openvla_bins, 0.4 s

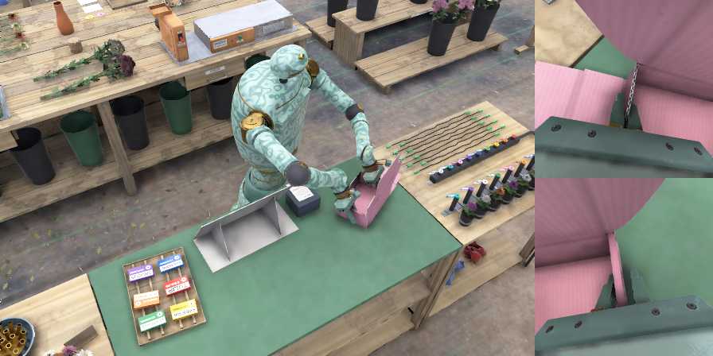R 383 177 2015, 45 83 32, -55 55 -63, 24. L 532 53 2149, 46 79 40, -55 61 -56, 2. Base. Camera 1632, -1 -68 -73

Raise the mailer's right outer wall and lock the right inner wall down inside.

128 129 127 128 129 127 74 128 128 128 128 128 128 0 128 128 128
